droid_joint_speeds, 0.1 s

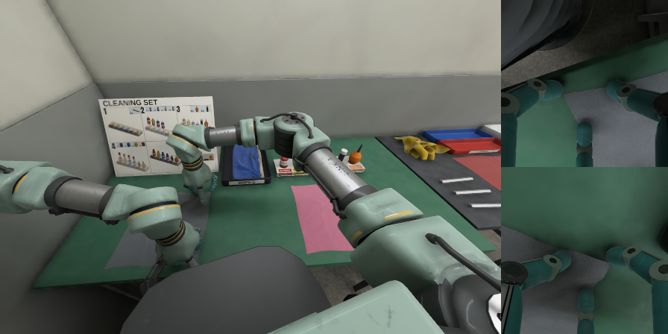R joints 90 6 -96 81 -123 101 -18, 516 28 16, 2 -2 -100, -47 -88 1, 46, tips 0 -25 147, 30 17 147, -29 19 147. L joints 96 26 -106 138 -123 91 173, 305 86 15, -1 -1 -100, 5 100 -1, 52, tips 0 34 147, 29 -17 147, -29 -17 146. Torso joints 266. Base. Head -17 43. Camera 103 -23 507, 70 -22 -68, -30 -96 0

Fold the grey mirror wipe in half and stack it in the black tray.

[0.00, 0.00, 0.00, 0.00, 0.00, 0.00, 0.00, 0.70, 0.000, 0.000, 0.000, 0.000, 0.000, 0.000, 0.000, 0.000, 0.000, 0.00, 0.00, 0.00, 0.00, 0.00, 0.00, 0.00, 0.75, 0.000, 0.000, 0.000, 0.000, 0.000, 0.000, 0.000, 0.000, 0.000, 0.000, 0.000, 0.000, 0.00, 0.00, 0.00]
